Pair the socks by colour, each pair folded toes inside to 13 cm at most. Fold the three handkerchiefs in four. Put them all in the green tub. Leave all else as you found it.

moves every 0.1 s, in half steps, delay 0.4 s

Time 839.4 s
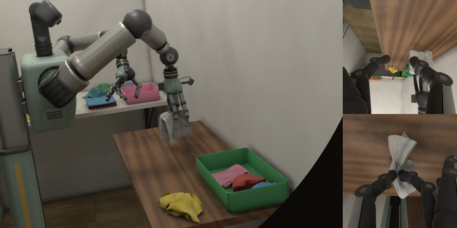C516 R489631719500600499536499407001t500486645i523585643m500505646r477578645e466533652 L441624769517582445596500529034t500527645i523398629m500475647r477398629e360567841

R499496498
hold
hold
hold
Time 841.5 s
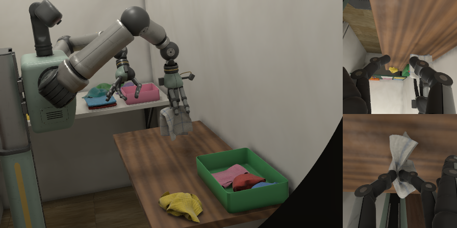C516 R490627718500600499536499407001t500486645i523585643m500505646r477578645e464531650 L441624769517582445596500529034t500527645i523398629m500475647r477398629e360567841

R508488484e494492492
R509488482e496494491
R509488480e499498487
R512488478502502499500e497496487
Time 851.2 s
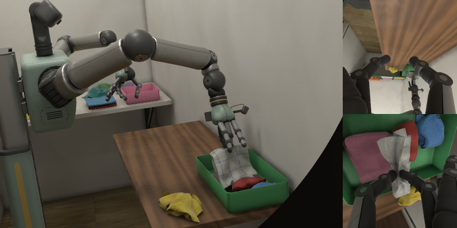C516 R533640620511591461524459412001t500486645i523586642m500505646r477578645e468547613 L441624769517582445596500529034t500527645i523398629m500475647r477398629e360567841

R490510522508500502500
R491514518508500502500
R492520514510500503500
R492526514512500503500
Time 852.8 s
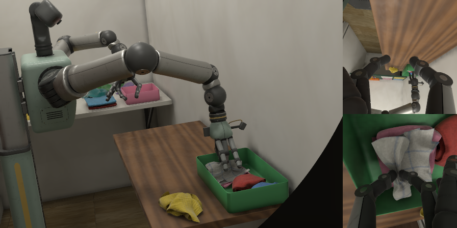C516 R529658633504599484526484405001t500486645i523586642m500505646r477578645e469557607 L441624769517582445596500529034t500527645i523398629m500475647r477398629e360567841

hold
Ri500504498
R499498498506500502500t500506498i500504497m500492496r500506497
R499498496510500503500t500503499i500510493m500500499r500516491
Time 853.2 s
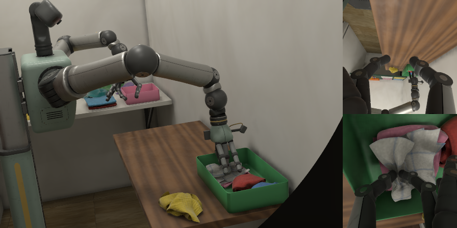C516 R529660633504599486526486405001t500486645i523586642m500505646r477578645e469558607 L441624769517582445596500529034t500527645i523398629m500475647r477398629e360567841

R500498492512500503500t500499500m500507500r500518489
R500498492514500504500t500501500i500512491r500517489
R500498494514500504500t500497501m500509501r500511492e495520480
R499496496512500503500t500497500i500504497r500507495
R498494501508500502500t500497500i500504496m500504500
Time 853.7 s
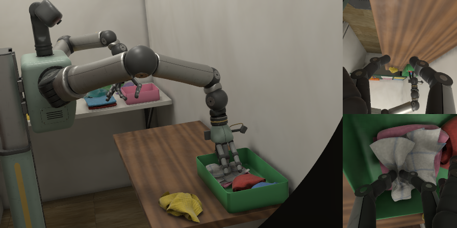C516 R529660632502600491526490404002t500486645i523593637m500506646r477588640e468559604 L441624769517582445596500529034t500527645i523398629m500475647r477398629e360567841

R496490509i500502498m500501500e499508496
R493484513504500501500i500502498
R493482513r500502498
R494480517502500501500
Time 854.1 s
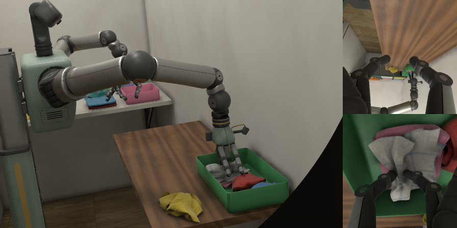C516 R529660631500600500527500404012t500485645i523600631m500515647r477602630e467561600 L441624769517582445596500529034t500527645i523398629m500475647r477398629e360567841

R491478520502500501500
R490474522
R493472521t500499500m500501500
R492468514500502500500
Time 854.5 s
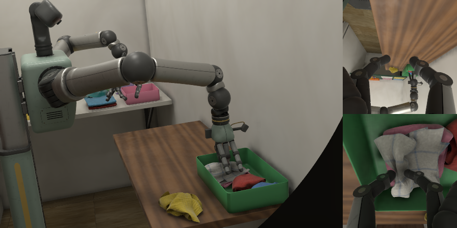C516 R529657634499600502527502404014t500483645i523603629m500515647r477601631e467561600 L441624769517582445596500529034t500527645i523398629m500475647r477398629e360567841

R493466504500506500500t500498500m500502500
R492462498500506500500m500501500
R491458496498506499500m500501500
R486458496498508499500t500499500m500501500
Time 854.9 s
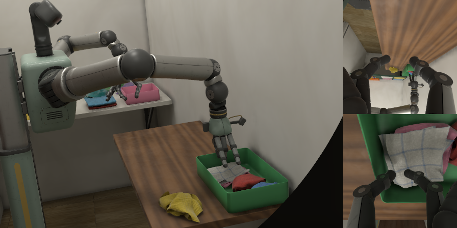C516 R527651638499600503527503404015t500483645i523603629m500516647r477601631e466559600 L441624769517582445596500529034t500527645i523398629m500475647r477398629e360567841

R485456496498508499500t500498500m500502500
R483456494498506499500e488472499
R482454491498506499500e485464500
R482454491500506500500t500499500m500501500e486468498
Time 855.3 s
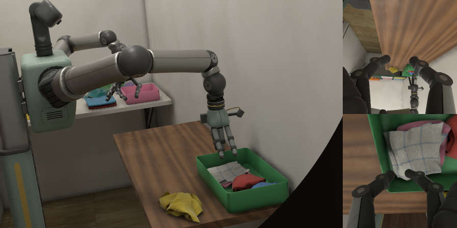C516 R526643638500600502522502402018t500482645i523603629m500517647r477601631e464555599 L441624769517582445596500529034t500527645i523398629m500475647r477398629e360567841

R482456489500506500500t500499500m500501500e486472498
R482460489498506501500t500498500m500501500e486476498
R484466492498504501500t500499500e489476503
R491478496
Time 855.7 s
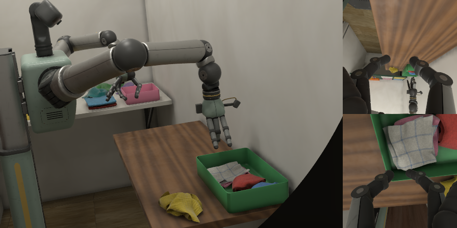C516 R522634637501600501517500401021t500480645i523603629m500518647r477601631e460549597 L441624769517582445596500529034t500527645i523398629m500475647r477398629e360567841

hold
hold
hold
hold
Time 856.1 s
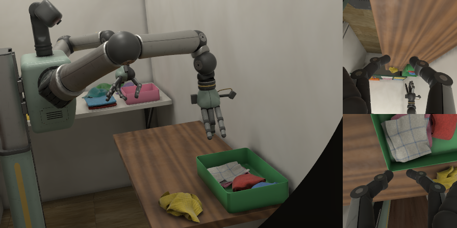C516 R519626635500600500513500401023t500479645i523603629m500519647r477601631e457544596 L441624769517582445596500529034t500527645i523398629m500475647r477398629e360567841

hold
hold
R498498501
hold
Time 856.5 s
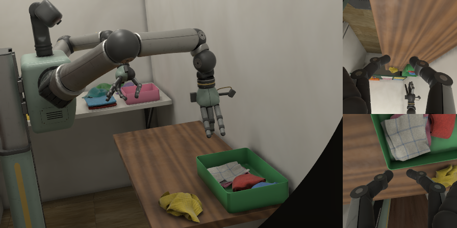C516 R519626635500600500513500401023t500479645i523603629m500519647r477601631e458544597 L441624769517582445596500529034t500527645i523398629m500475647r477398629e360567841

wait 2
B499497500
B497489500
B495476500
R498500491 B493463500
B490453500
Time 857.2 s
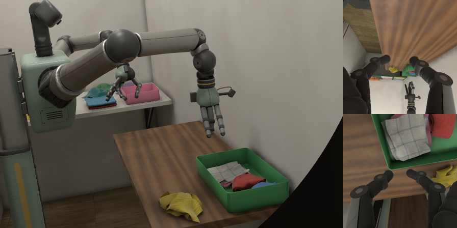C516 R519626635500600500513500401023t500479645i523603629m500519647r477601631e458544596 L441624769517582445596500529034t500527645i523398629m500475647r477398629e360567841

B488445500
B487440500
B486437500
B486438500
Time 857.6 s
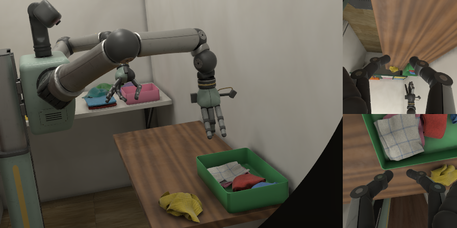C516 R520626624500600499513499401023t500479645i523603629m500519647r477601631e459544581 L442624758517582445596500529034t500527645i523398629m500475647r477398629e361567826

B487442500
B489447500
B491456500
B492465500
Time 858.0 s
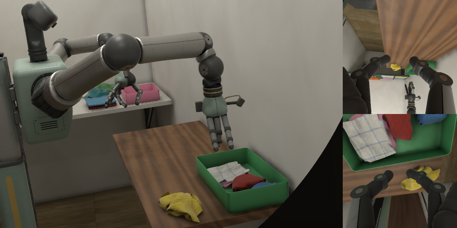C516 R523626593500600500513500401023t500479645i523603629m500519647r477601631e461544555 L444624727517582445596500529034t500527645i523398629m500475647r477398629e363567799

B494476500
B497489500
hold
hold
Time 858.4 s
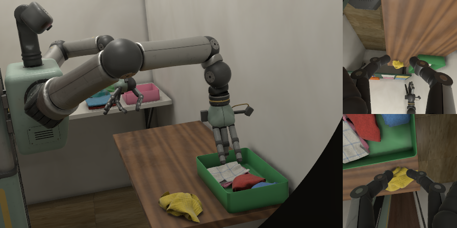C516 R525626573500600500513500401023t500479645i523603629m500519647r477601631e463544534 L446624708517582446596500529034t500527645i523398629m500475647r477398629e365567779

hold
hold
hold
hold
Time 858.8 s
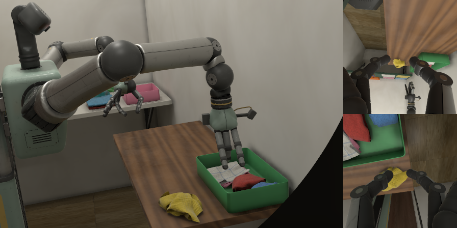C516 R525626570500600500513500401023t500479645i523603629m500519647r477601631e463544532 L446624704517582445596500529034t500527645i523398629m500475647r477398629e365567776

hold
hold
R477508509500502500500m500501500
R455518513500506500500t500499500
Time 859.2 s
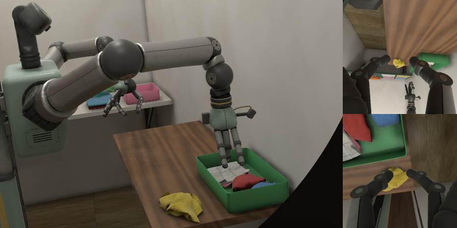C516 R525626570500600500513500401023t500479645i523603629m500519647r477601631e463544531 L446624704517582445596500529034t500527645i523398629m500475647r477398629e365567776

R437526519500510500500t500495500m500505500
R424532524500512500500t500499500m500501500
R416534528502512501500t500496500m500504500
R414536529502512501500t500499500m500501500
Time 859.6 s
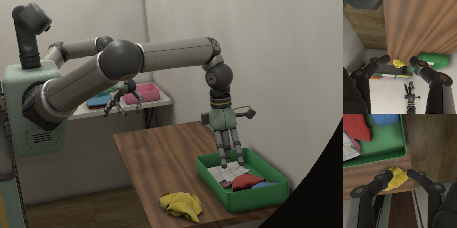C516 R522627571500600499512499401023t500479645i523603629m500520647r477601631e462545529 L446624704517582445596500529034t500527645i523398629m500475647r477398629e365567776

R416536530502510501500t500495500m500504500e491514485
R421534527499510502500t500499500m500501500
R434528522499510502500t500496500m500504500
R450520518502508501500t500494500m500506500
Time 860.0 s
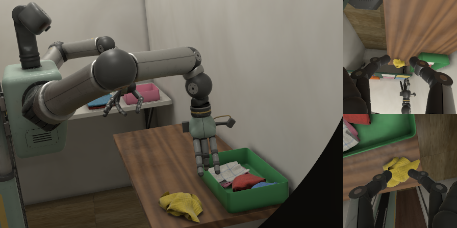C516 R506634576500600500503500400030t500476645i523603629m500523647r477601631e458551521 L446624704517582445596500529034t500527645i523398629m500475647r477398629e365567776

R469512508t500492500m500508500
hold
hold
hold
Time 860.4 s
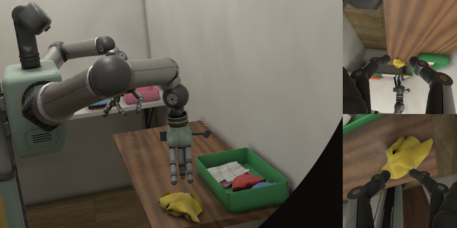C516 R490641582500600499496499400036t500472645i523603629m500526647r477601631e457553519 L446624704517582445596500529034t500527645i523398629m500475647r477398629e366567776

hold
hold
R498498501498506499500m500499500
R497500505498512499500t500501500
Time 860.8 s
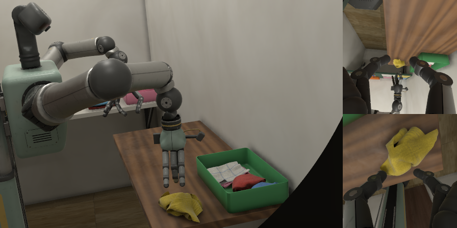C516 R488642583500600500495500400049t500466645i523603629m500533647r477601631e457553519 L446624704517582445596500529034t500527645i523398629m500475647r477398629e366567776

R496500507498514501500
R496500507498516501500m500499500r500501499
R496500507498520499500r500502498
R496500507498522499500m500499500
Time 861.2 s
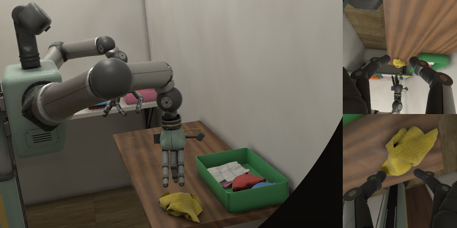C516 R488642583500600499491499400050t500466645i523603629m500533647r477601631e458553520 L446624704517582445596500529034t500527645i523398629m500475647r477398629e366567776

R496500507498522501500t500501500
R496500509498524501500t500502500m500498500r500502498
R496502509496526499500t500504499i500499501m500494498r500501499
R496502509496526499500t500502500i500500501m500498500r500502498e511490520
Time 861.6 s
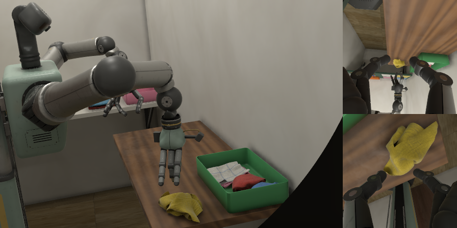C516 R488643585499600498477498403048t500466645i523603629m500532647r477601631e460552522 L446624704517582445596500529034t500527645i523398629m500475647r477398629e366567776

R496502509496528501500r500503497e512490518
R495502511498530501500t500501500m500501500r500503497e511492520
R493504511498530501500r500504497
R495502511496532501500t500502500i500501499m500499500r500503498
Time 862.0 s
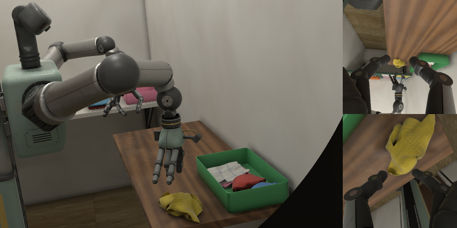C516 R487643587499600495459495409042t500469645i523603629m500528646r477600632e462551525 L446624704517582445596500529034t500527645i523398629m500475647r477398629e366567776

R495502511496532501500t500503499i500501499m500495499r500501499
R495504511496532501500t500501500m500499500r500500499
R496506509496534501500t500502500m500498500
R496504509496534501500t500505499i500499500m500494499r500499500
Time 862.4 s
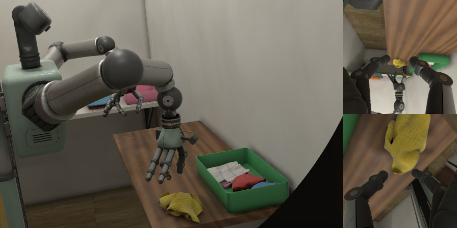C516 R486644589496600493439492421042t500469645i523601630m500529646r477602630e465549529 L446624704517582445596500529034t500527645i523398629m500475647r477398629e366567776

R496504509496534501500t500499500i500502498m500501500r500503497
R496504509496536499500t500503500i500502498m500496500r500504497
R496506509496536499500t500500501i500504496m500501501r500505495e510498519
R496506507496536501500t500501500i500503497m500497500r500504496e507488520
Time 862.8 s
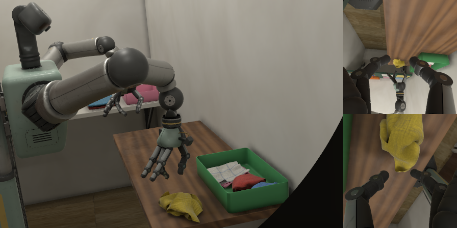C516 R485645592493599491421489439036t500472644i523600631m500525646r477598633e467550533 L446624704517582445596500529034t500527645i523398629m500475647r477398629e366567776

R496506507496536501500t500505499i500501499m500492498r500499501e509492523
R496506507496536501500t500502500i500504496m500499500r500502499
R496506507496536501500t500503500i500504497m500497500r500500501
R497506505496536501500t500500501i500505496m500503501r500501499
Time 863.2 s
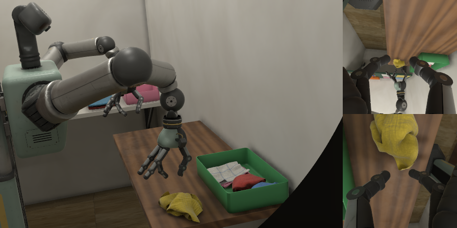C516 R485647594491599490408487463033t500473645i523599633m500524646r477601630e469549537 L446624704517582445596500529034t500527645i523398629m500475647r477398629e365567776

R497506505494536500500
R497506505492536500500t500501501m500502501
R496506507492534498500t500501500
R494508507492532498500t500502500m500499500e508494525
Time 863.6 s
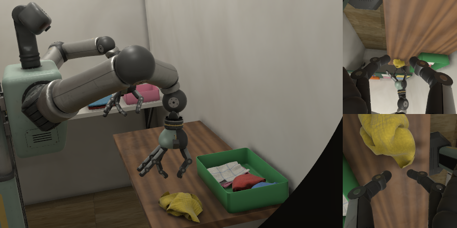C516 R484648596486598489401486494027t500476645i523601630m500521646r477602630e471550539 L446624704517582445596500529034t500527645i523398629m500475647r477398629e365567776

R495508505490532497500e508490527
R495506503490532497500e509498521
R495508503492532500500m500499500
R495510503492530500500t500501500m500499500
